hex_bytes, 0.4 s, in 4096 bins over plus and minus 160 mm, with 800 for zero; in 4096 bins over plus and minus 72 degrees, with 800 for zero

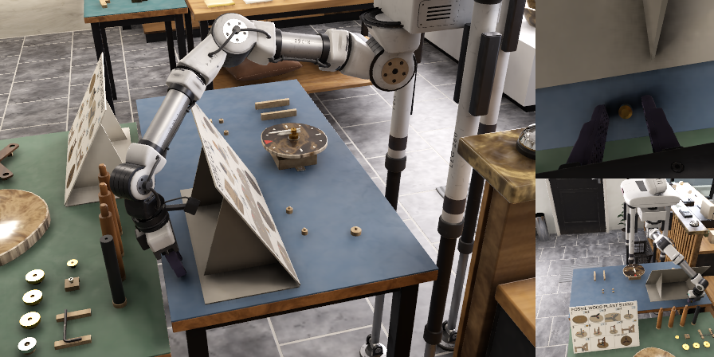R -211 818 986, 27 96 9, 29 1 -96, 37. Base. Camera 834, -2 53 85, 100 3 0

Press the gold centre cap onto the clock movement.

7FB800808800800800FFF800800800
